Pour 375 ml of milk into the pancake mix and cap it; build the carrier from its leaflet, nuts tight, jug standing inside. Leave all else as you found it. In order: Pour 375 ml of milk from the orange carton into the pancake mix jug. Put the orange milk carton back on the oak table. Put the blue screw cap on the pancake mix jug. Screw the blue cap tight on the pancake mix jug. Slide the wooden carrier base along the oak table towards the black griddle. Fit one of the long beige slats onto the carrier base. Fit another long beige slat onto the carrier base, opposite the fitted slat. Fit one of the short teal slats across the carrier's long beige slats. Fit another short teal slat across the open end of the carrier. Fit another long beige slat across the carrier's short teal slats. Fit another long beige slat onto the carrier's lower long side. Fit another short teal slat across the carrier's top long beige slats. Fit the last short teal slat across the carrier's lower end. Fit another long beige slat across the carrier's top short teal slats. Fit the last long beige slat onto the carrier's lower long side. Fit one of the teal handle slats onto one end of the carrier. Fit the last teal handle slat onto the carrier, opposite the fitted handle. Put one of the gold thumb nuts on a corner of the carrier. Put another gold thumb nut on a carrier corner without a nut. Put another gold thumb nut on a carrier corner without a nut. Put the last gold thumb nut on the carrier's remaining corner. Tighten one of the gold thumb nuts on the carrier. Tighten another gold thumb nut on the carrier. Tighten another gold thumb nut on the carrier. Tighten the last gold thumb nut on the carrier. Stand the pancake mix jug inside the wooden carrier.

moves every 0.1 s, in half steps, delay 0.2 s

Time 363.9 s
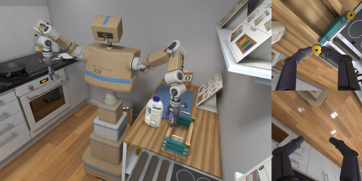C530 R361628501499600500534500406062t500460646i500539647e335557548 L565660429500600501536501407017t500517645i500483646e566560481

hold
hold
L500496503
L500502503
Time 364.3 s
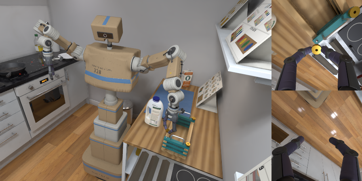C530 R361628501500600500534500406062t500460646i500539647e334557548 L563667425500600500547500412017t500517645i500483646e565566474

L500524503500502500500
L500544503
L500544503
L500532503500500500500
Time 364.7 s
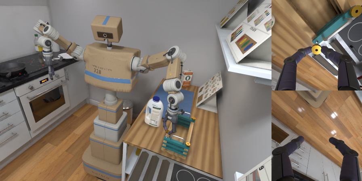C530 R361628501500600500534500406062t500460646i500539647e335557548 L563670425500600500546500411017t500517645i500483646e565567474

L497520503
L499514502
L500506503
hold
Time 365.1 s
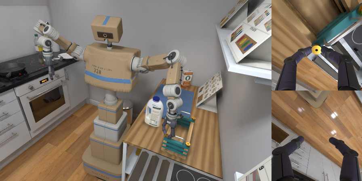C530 R361628501500600500534500406062t500460646i500539647e334557548 L563677425500600500546501411017t500517645i500483646e565571471

hold
hold
L497500503
L497504503500506500500
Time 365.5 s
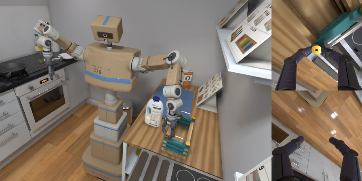C530 R361628501500600500534500406062t500460646i500539647e334557548 L563678425500600500546500411017t500517645i500483646e566572470

L499502504501540498500
L497498503500576500500
L497498503500596500500
L499498504500602500500
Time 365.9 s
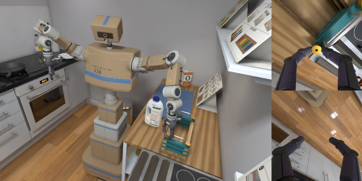C530 R361628501500600500534500406062t500460646i500539647e335557548 L563679425500600501529501404017t500517645i500483646e565572470

L499498504500604500500e482492493
L499498504500600500500e491498495
L499498504500600500500e498500499
L499498504499600502500
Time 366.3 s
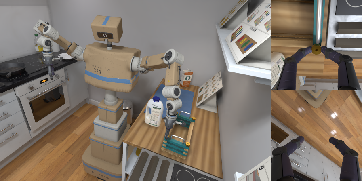C530 R361628501500600500534500406062t500460646i500539647e335557548 L563679425501600501458501409017t500517645i500483646e561570468

L499498504499600502500e497500497
L499498504498594499500e498502499
L500498503498558499500
L500498503500524500500
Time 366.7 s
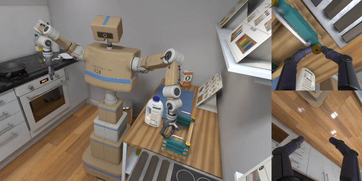C530 R361628501500600500534500406062t500460646i500539647e335557548 L563679425500600500409500459017t500517645i500483646e560569468

hold
hold
Lt500476488i500536480
Lt500491497i500514495
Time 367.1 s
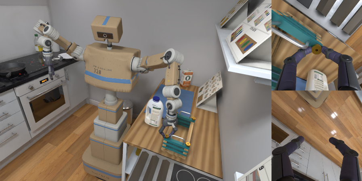C530 R361628501500600500534500406062t500460646i500539647e335557548 L563679425501600500403501476017t500517645i500483646e560569469

Lt500501500i500499500
Lt500503500i500497500
Lt500505500i500496500
Lt500509500i500492500
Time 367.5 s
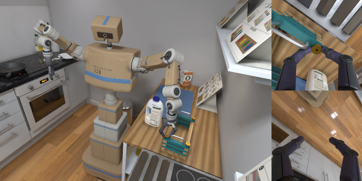C530 R361628501500600500534500406062t500460646i500539647e335557548 L563679425501600500403501476021t500519645i500481646e560569469

L499496502i500492500
Lt500504501i500495501
L499494502
L499494502
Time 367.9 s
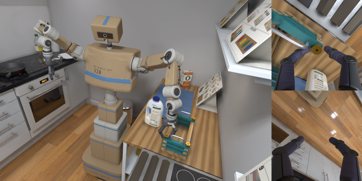C530 R361628501500600500534500406062t500460646i500539647e335557548 L563679425501600500403501476037t500527645i500474646e560569469

hold
L499496502
hold
hold
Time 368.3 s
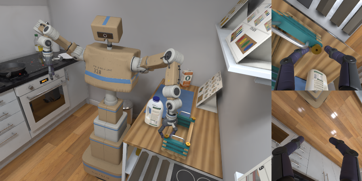C530 R361628501500600500534500406062t500460646i500539647e335557548 L563679425501600500403501476037t500527646i500473647e560569469

L500496503500460500500t500497499i500505498
L502494501500422500500t500490497i500515495
L500494500499402502500t500496499i500507498
L499496502499400502500t500490497i500515496
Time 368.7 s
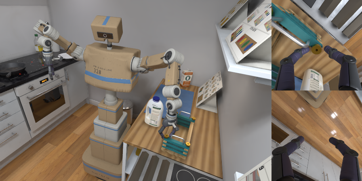C530 R361628501500600500534500406062t500460646i500539647e335557548 L563678425501600500409501459034t500526646i500475646e561569469

L497496503500400500500t500504502i500496502
L497496503500402500500i500494503
L496496502500402500500t500506502i500493502
L497498503500406500500t500502501
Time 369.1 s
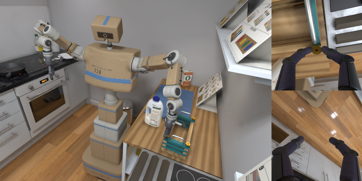C530 R361628501500600500534500406062t500460646i500539647e335557548 L563678425500600500457500410024t500521645i500480645e565572470

L500498503500440500500i500499500
L500498503500478500500i500501500
hold
L499496504
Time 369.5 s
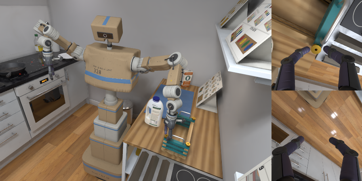C530 R361628501500600500534500406062t500460646i500539647e335557548 L563678425500600500509500400033t500524646i500475647e568575471

Lt500494500i500506500
hold
L499496504t500494500i500506500
Lt500494500i500503500
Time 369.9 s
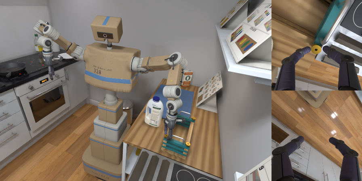C530 R361628501500600500534500406062t500460646i500539647e335557548 L563678425500600500509500400027t500522647i500478647e568575471

Lt500497499i500504499
L499498504500502500500t500492497i500511496
L499498504500508500500t500489495i500518493
L499496504500540500500t500487494i500519492
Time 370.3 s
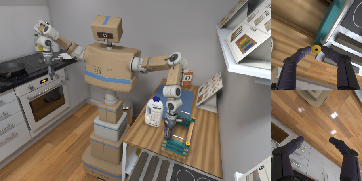C530 R361628501500600500534500406062t500460646i500539647e335557548 L563678425500600500509500400021t500518647i500480647e568575471

L500496503500574500500t500486495i500519493
L500496503500594500500i500518493
L500496503500598500500t500487495
L500496503500600500500
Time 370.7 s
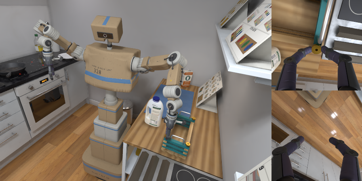C530 R361628501500600500534500406062t500460646i500539647e335557548 L563678425500600500474500403019t500517646i500482647e567574471

L500496503500598500500
L500496503498598499500
L500496503498592499500
L500494503500558500500
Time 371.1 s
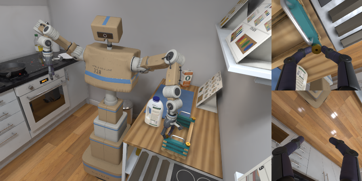C530 R361628501500600500534500406062t500460646i500539647e335557548 L563678425500600501417500444019t500517646i500482647e563570469

hold
L500496503500504500500
hold
Lt500490496i500514495
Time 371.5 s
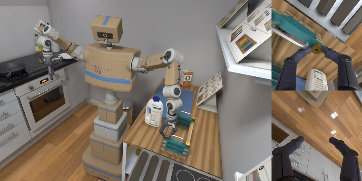C530 R361628501500600500534500406062t500460646i500539647e335557548 L563678425500600500403500475019t500518646i500482647e560569468

Lt500497499i500505499
L500496503499490502500t500501500i500499500
L500496503499448502500t500503500i500497500
L499496502500406500500t500504500i500496500
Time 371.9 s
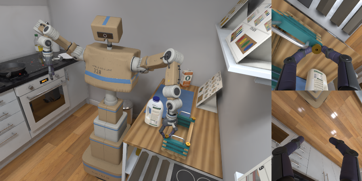C530 R361628501500600500534500406062t500460646i500539647e335557548 L563678425500600500403500475020t500518646i500482647e560569468

L499496502500384500500i500496500
L499498502500376500500t500502500i500498500
L499498502500374500500
L500496503501382498500
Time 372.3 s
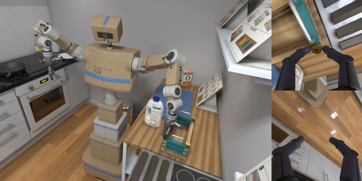C530 R361628501500600500534500406062t500460646i500539647e335557548 L563678425500600500439500421028t500522647i500478647e564571470

L500496503501426498500
hold
hold
L497496503
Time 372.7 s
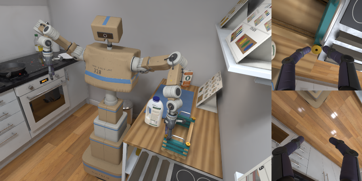C530 R361628501500600500534500406062t500460646i500539647e335557548 L563678425500600500501500400029t500523646i500478647e567574471

L497496503500492500500t500494500i500506500
L497496503498454499500
L499498504498422499500t500494500
L499496504500438500500t500497499i500504499
